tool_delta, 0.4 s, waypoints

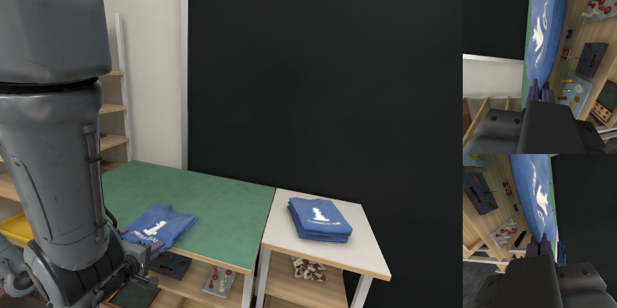R -203 556 615, 37 24 90, 9 -97 23, 8. L -347 556 672, 37 24 90, -10 97 -22, 9. Base. Camera 571, 2 33 94, 100 -7 0

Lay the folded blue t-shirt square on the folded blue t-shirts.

R498649513553500500496 L499351512447499499496 B500500500
